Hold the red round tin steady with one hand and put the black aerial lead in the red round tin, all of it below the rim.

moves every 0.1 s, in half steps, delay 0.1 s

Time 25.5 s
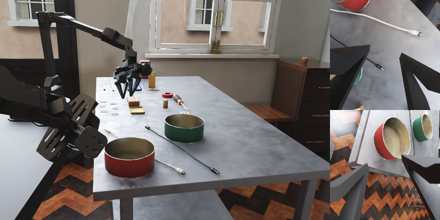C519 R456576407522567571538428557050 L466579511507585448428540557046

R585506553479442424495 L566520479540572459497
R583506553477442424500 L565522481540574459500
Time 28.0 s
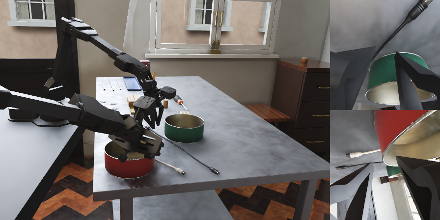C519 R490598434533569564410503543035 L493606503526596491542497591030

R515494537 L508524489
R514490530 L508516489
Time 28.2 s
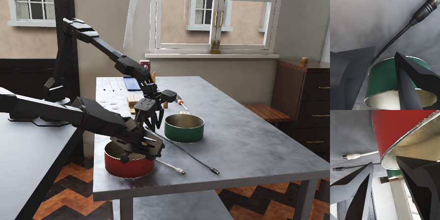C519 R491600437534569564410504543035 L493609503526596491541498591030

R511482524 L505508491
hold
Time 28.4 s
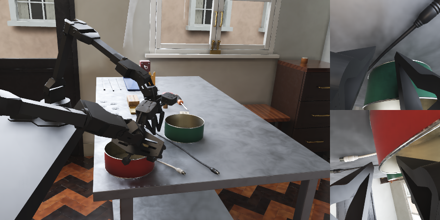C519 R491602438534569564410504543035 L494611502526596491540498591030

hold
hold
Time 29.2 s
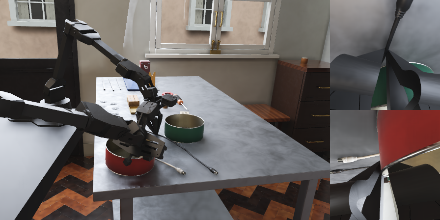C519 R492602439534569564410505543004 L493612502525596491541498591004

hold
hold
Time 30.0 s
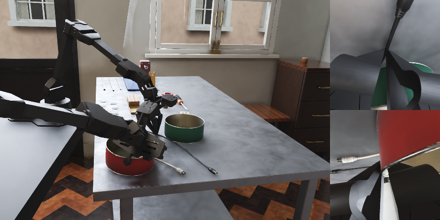C519 R492602439534569564410504543004 L493612502525596491541498591004

hold
hold
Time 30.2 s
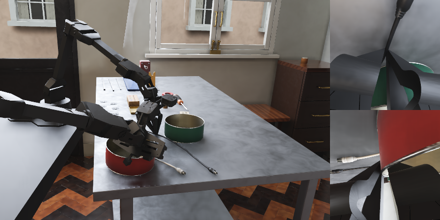C519 R492602439534569564410504543004 L493612502525596491541498591004

hold
R504470511503500492500 L512476502
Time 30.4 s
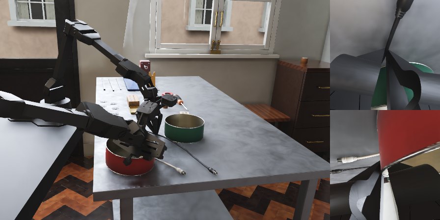C519 R492602439534569564410504543004 L493612502525596491541498591004

R504470511501500490500 L514466502
R504470511498500488500 L514448500
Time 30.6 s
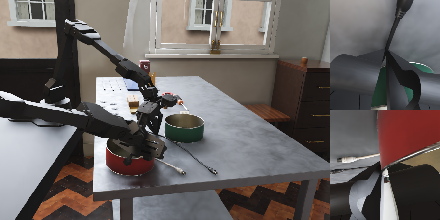C519 R492602439534569564410504543004 L493612502525596491541498591004

R504470511498500488500 L516424500
R505470509496500485500 L519390497
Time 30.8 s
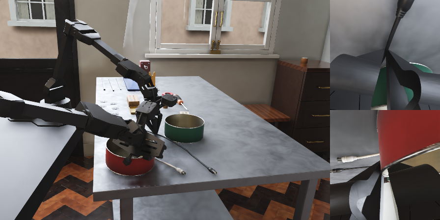C519 R492603439535569563410507543004 L493611502524597491541498591004

R507470509498500486500 L519358495
R507468507 L517330494496502489500
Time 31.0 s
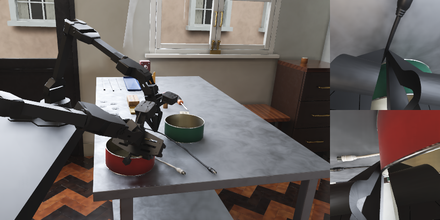C519 R492603439537570561410509543004 L493608502523597492541498591004

R507468507501498492500 L513312494496506489500
R507468505503500494500 L507298491494510489500
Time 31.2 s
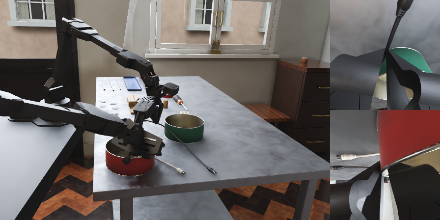C519 R492603440538570560410513543004 L493599502523597492541498591004

L503290490494514489500
L496290489492518489500
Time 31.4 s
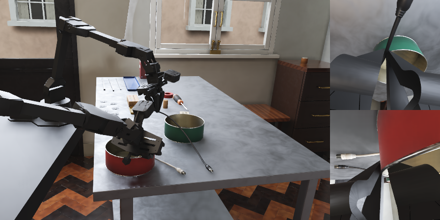C519 R492603439538570560410513542004 L494586501523597491543498590004

R507468507 L490292488492522489500
L482294485492524487500
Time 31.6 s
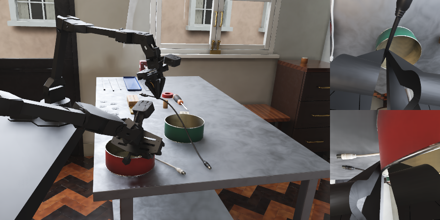C519 R492603439539570560410514542004 L494573500523597489547499588004

L472296482490528486500
L461300476488532484500
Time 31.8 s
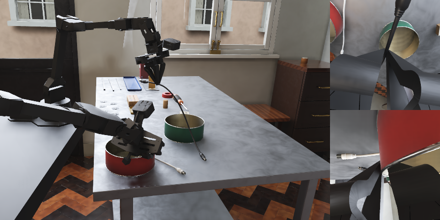C519 R492603439539570560410514542004 L493559499523596486553500585004

L448310468486538482500
L433334460488542484500
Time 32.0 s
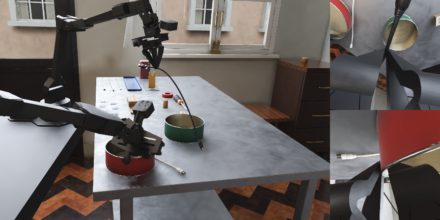C519 R492603439539570560410514542004 L491548498524596483558500582004

L418360452488544486500
L407390448490544488500
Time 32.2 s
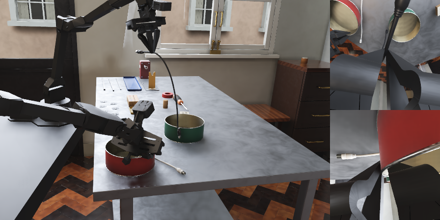C519 R492603439539570560410514542004 L486531496526594476568500574004

L403416445491540491500
L397438446493536493500
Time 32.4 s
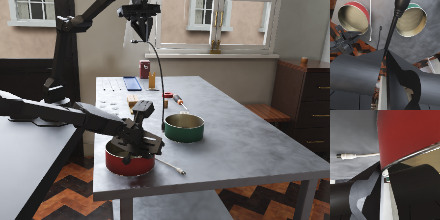C519 R492603439539570560410514542004 L482524493525593472574500567004

L390446452493532495500
L395462458495526495500
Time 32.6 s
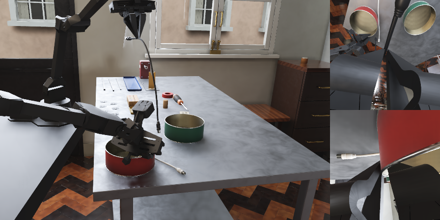C519 R492603439539570560410514542004 L474520487521592468582501558004

L408478466498520498500
L431486476
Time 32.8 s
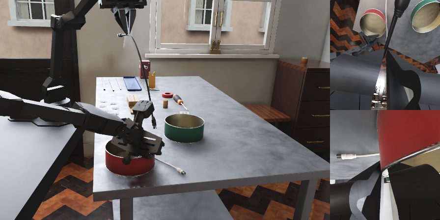C519 R492603439539570560410514542004 L466518483518592466586502551004

L450486485498508498500
hold
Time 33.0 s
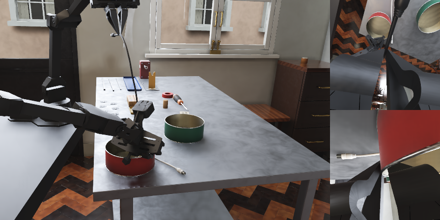C519 R492603439539570560410514542004 L460519481516593466588502547004

L480482501
hold
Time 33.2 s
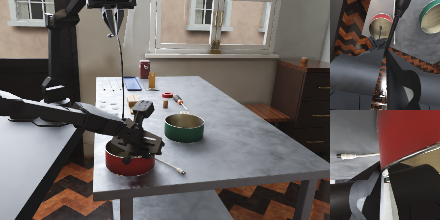C519 R492603439539570560410514542004 L458519479515593466589502546004

hold
hold
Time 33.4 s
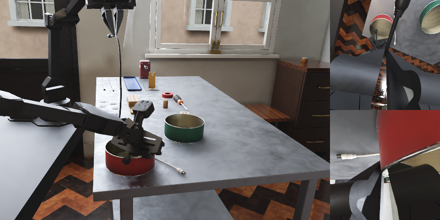C519 R492603439539570559410514542004 L458519479515593466589503546004

hold
hold
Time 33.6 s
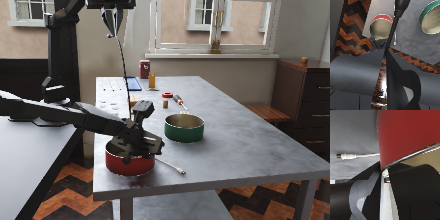C519 R492603439539570559410514542004 L458519479515593466589503546004

hold
hold
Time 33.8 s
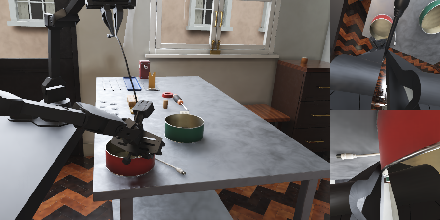C519 R492603439539570559410514542004 L458520479515593466589503546004

hold
hold
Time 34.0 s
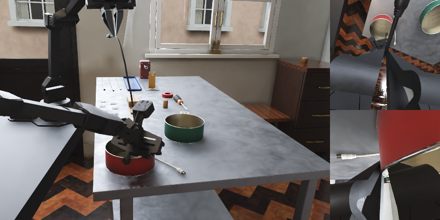C519 R492603439539570559410514542004 L458520479515593466589503546004

hold
hold
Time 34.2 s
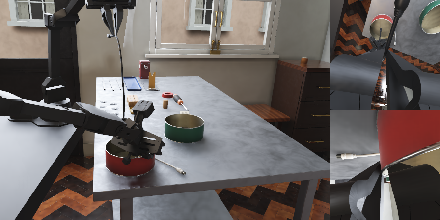C519 R492603439539570559410514542004 L458520479515593466589503546004

hold
hold
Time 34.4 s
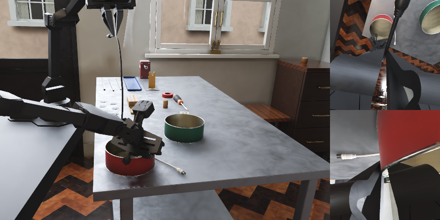C519 R492603439539570559410514542004 L458520479515593466589503546004

hold
hold
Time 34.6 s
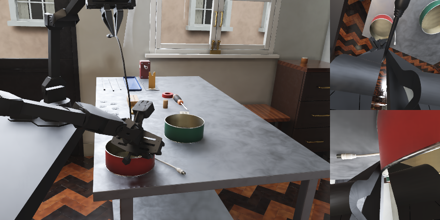C519 R492603439539570559410514542004 L458520479515593466589503546004

hold
hold
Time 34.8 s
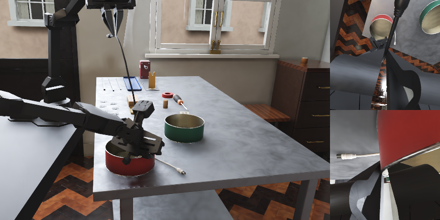C519 R492603439539570559410514542004 L458520479515593466589503546004

hold
hold
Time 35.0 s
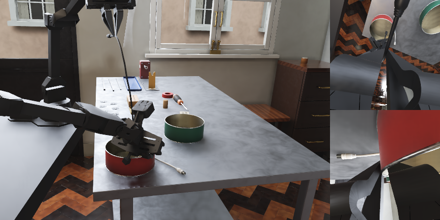C519 R492603439539570559410514542004 L458520479515593466589503546004

hold
hold
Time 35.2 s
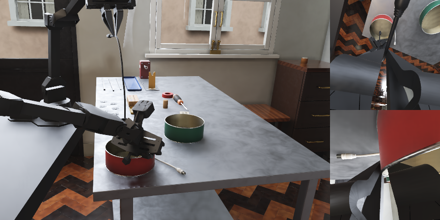C519 R492603439539570559410514542004 L458520479515593466589503546004

hold
hold
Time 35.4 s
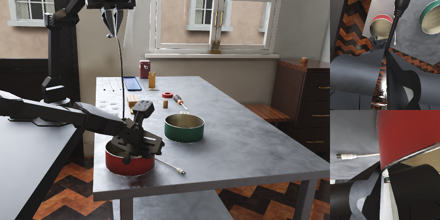C519 R492603439539570559410514542004 L458520479515593466589503546004

hold
hold
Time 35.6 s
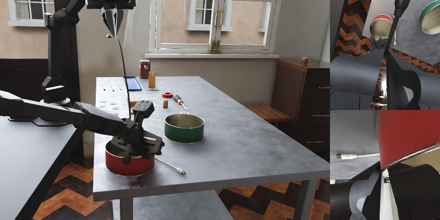C519 R492603439539570559410514542004 L458520479515593466589503546004

hold
hold
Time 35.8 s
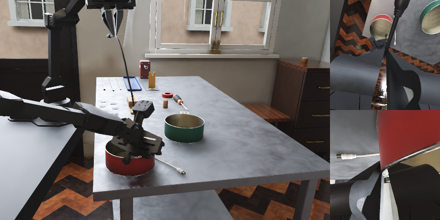C519 R492603439539570559410514542004 L458520479515593466589503546004

hold
hold
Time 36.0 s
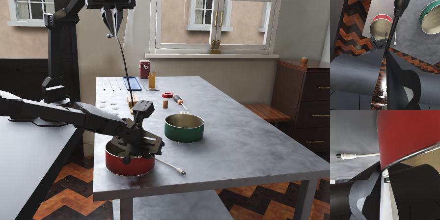C519 R492603439539570559410514542004 L458520479515593466589503546004

hold
hold
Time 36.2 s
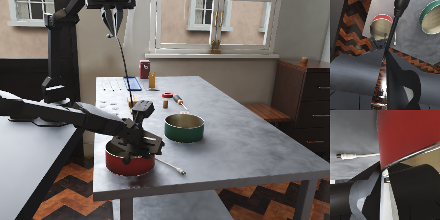C519 R492603439539570559410514542004 L458520479515593466589503546004

hold
hold
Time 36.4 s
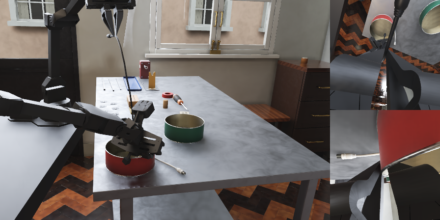C519 R492603439539570559410514542004 L458520479515593466589503546004

hold
hold
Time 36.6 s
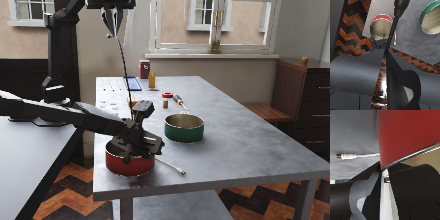C519 R492603439539570559410514542004 L458520479515593466589503546004

hold
hold
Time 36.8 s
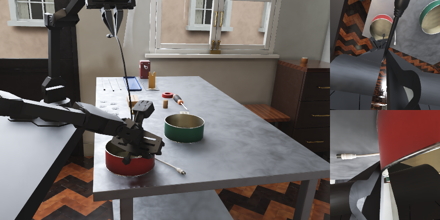C519 R492603439539570559410514542004 L458520479515593466589503546004

hold
hold
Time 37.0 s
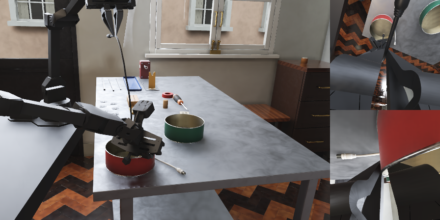C519 R492603439539570559410514542004 L458520479515593466589503546004

hold
hold
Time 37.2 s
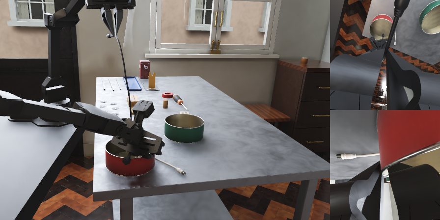C519 R492603439539570559410514542004 L458520479515593466589503546004

hold
hold
hold
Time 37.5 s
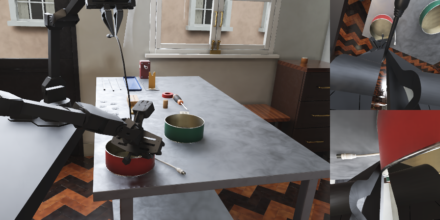C519 R492603439539570559410514542004 L458520479515593466589503546004

hold
L480500497495512495500
L473526490495524495500
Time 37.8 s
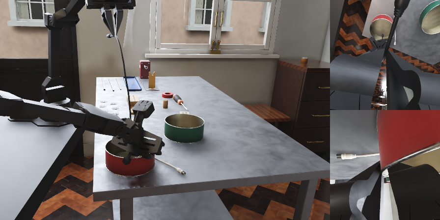C519 R492603439539570559410514542004 L458520479515593466589503546004

L468548485496536497500
L464562485498540500500
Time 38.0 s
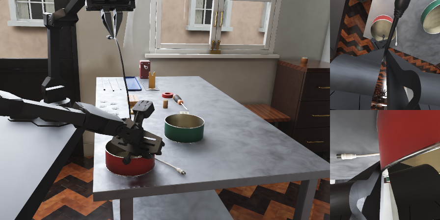C519 R492603439539570559410514542004 L457522479513593465591503542004

L468568487500536502500
L475568492502530502500
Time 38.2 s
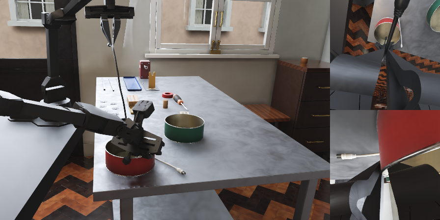C519 R492603439539570559410514542004 L455528478508593465595503531004

L490564503508516501500
L506556515512500502500
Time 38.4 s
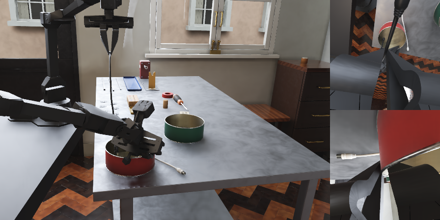C519 R492603439539570559410514542004 L453536477503594466597505523004

L525548526518484503500
L539546534523474505500
